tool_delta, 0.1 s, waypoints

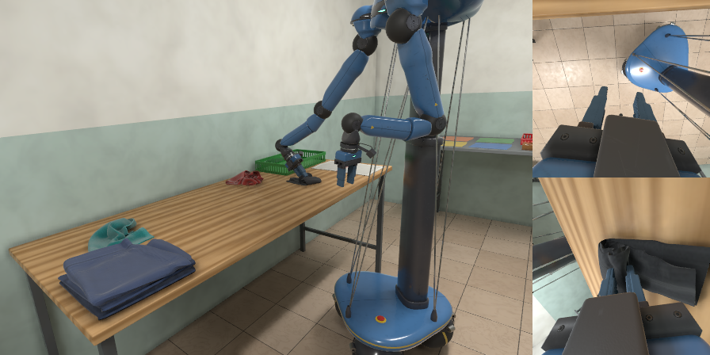R 187 468 1748, 51 74 -43, -57 67 48, 19. L 285 344 1176, -7 99 11, 81 -1 59, 45. Base. Camera 505, -1 26 97, 100 5 0

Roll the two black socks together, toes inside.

R499496485499501500506 L500500500500499500500 B500500500
